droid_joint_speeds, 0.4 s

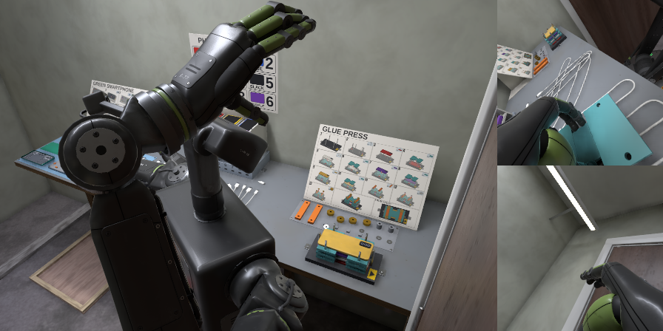R joints 52 139 51 92 -55 73 -140, 54 -196 771, 91 15 -39, 39 4 92, 96, tips 15 -12 123, 21 106 124, 4 106 125, -13 107 122, -28 104 102. L joints 112 118 -113 65 117 -97 -112, 125 648 49, 1 -1 -100, -49 87 -1, 52, tips 15 -11 124, 23 -77 125, 6 -78 125, -10 -41 57, -21 -41 52. Torso joints 445. Base. Camera -173 -555 920, 38 74 -55, 87 -49 -4

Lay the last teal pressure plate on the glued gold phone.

[-0.01, 0.01, 0.00, -0.01, 0.00, 0.00, 0.00, 0.00, 0.000, 0.000, 0.000, 0.000, 0.000, 0.000, 0.000, 0.000, 0.000, 0.000, 0.000, 0.000, 0.000, 0.000, 0.000, -0.03, 0.04, 0.03, 1.09, -0.01, 0.11, 0.47, 0.62, 0.000, 0.000, 0.000, 0.000, 0.000, 0.000, 0.000, 0.000, 0.000, 0.000, 0.000, 0.000, 0.000, 0.000, 0.000, -0.002, 0.000, 0.000, 0.000]
